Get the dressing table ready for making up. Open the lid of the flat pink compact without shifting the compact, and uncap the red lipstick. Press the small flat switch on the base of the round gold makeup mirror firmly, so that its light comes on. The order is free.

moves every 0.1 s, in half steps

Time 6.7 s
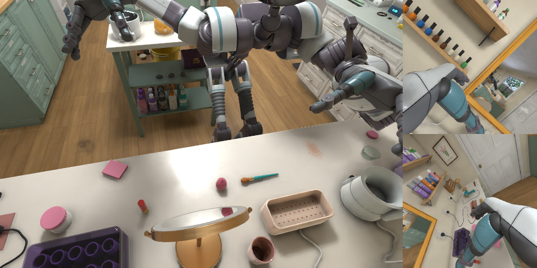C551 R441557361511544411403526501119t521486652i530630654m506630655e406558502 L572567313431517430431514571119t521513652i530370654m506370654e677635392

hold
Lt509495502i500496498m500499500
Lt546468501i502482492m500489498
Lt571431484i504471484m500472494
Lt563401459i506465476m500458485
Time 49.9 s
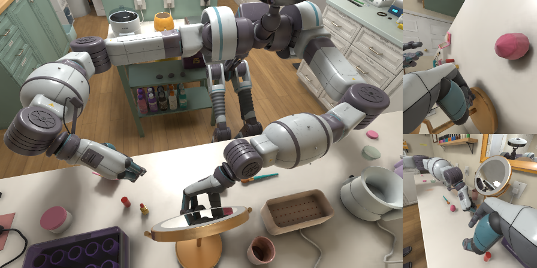C551 R452632326528588537580500439020t521530653i523586655m509554593e397604427 L500663294491567426591474466000t530445600i526440654m509446593e628610371

L500508500
L500510500
L500510500i500501500
L502514499
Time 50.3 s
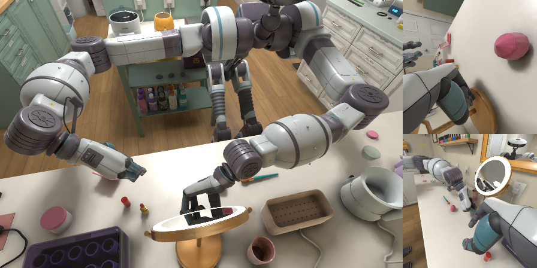C551 R452632326528589537580500439020t521530653i523586655m509554593e397604427 L499663294491566426591475467000t530445600i526442653m509446593e628610371

L502516499i500499500
L500502500
hold
L499502498i500498501
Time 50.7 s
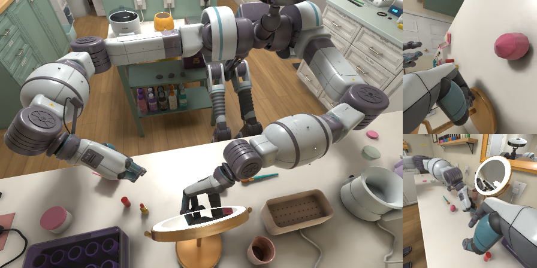C551 R452633326528588537580500439020t521530653i523586655m509554593e397604427 L499663294491567426591474466000t530446600i526442653m509446593e628610371

Li499497501
hold
hold
L501492502
L502480508
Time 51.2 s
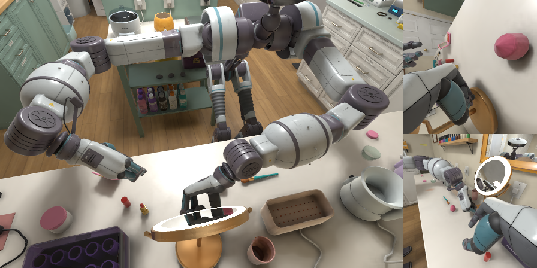C551 R452632326528588537580500439020t521530653i523586655m509554593e397604427 L500662294491567426591474466000t530445600i526440654m509446593e628610371

L503464525
L506450544i500502500
L510446562e533460504
L511448573e537458507
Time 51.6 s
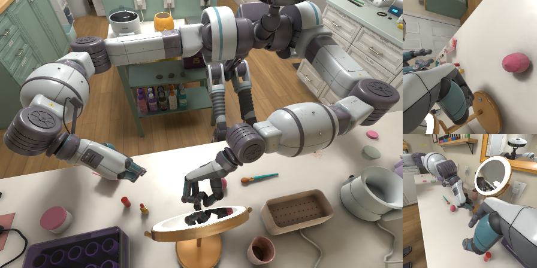C551 R452632326528588537580500439020t521530653i523586655m509554593e397604427 L501653303491566426591474467000t530445600i526440653m509446593e633604371

L511450577i500501500e535462508
L512450576i500502500e530464508
L510454571i500501500e526468507
L508458563e519470506
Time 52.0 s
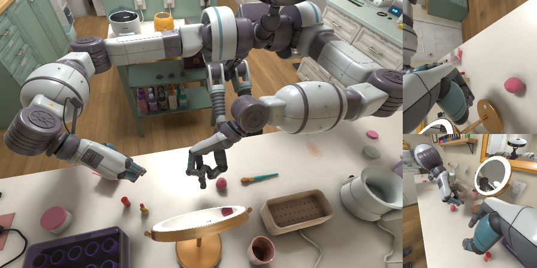C551 R452632326529588537580500439020t521530653i523586655m509554593e397604427 L504642319491566426591474467000t530445600i526441653m509446593e640596373

L507468550
L506478535
L503488516i500501500
hold
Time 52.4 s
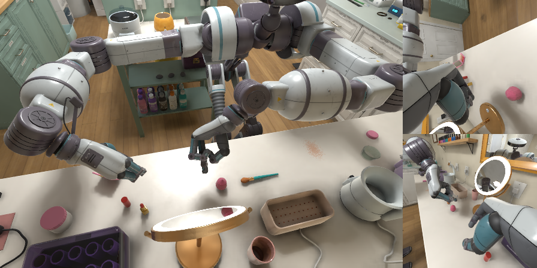C551 R452632326528588537580500439020t521530653i523586655m509554593e397604427 L505637327491566426591474467000t530445600i526440654m509446593e643592374

hold
hold
Li500499500
Lt500500509i499490503m499500505
Lt497509534i498473505m499498524
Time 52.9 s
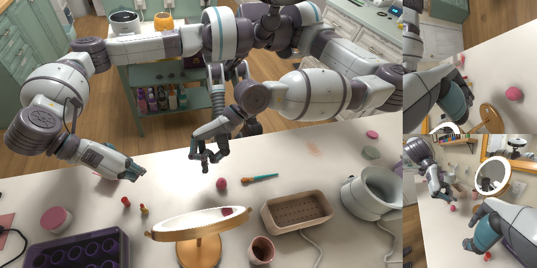C551 R452632326528588537580500439020t521530653i523586655m509554593e397604427 L505637327491567426591474466000t530446601i526438654m509446594e643592374

Lt494538552i500448503m497473550
Lt493560542i504446499m497434553
Lt495558519i505461497m498436535
Lt498534501i504474494m500453511
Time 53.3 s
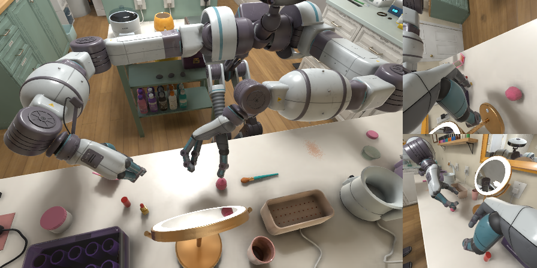C551 R452632326528588537580500439020t521530653i523586655m509554593e397604427 L505637327491567426591474466091t522499654i528384657m505391654e643593374

Lt499515497i502486496m501478500
hold
hold
Lt500501500m500499500
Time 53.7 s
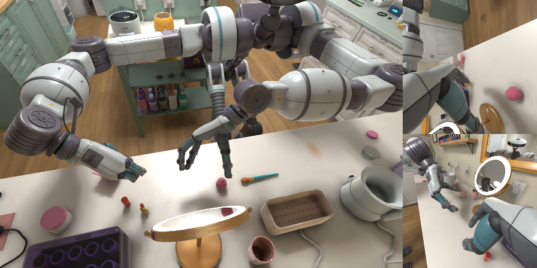C551 R452632326528588537580500439020t521530653i523586655m509554593e397604427 L505637327491567426591474466119t521514652i530375655m506370654e643593374

hold
hold
hold
hold
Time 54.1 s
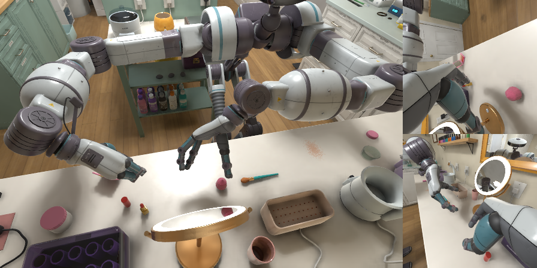C551 R452632326528588537580500439020t521530653i523586655m509554593e397604427 L505637327491567426591474466119t522514652i530375655m506370654e643593374

hold
hold
hold
hold
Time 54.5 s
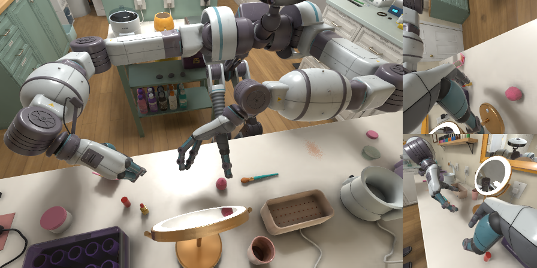C551 R452632326528588537580500439020t521530653i523586655m509554593e397604427 L505637327491567426591474466119t522514652i530375655m506370654e643593374

done
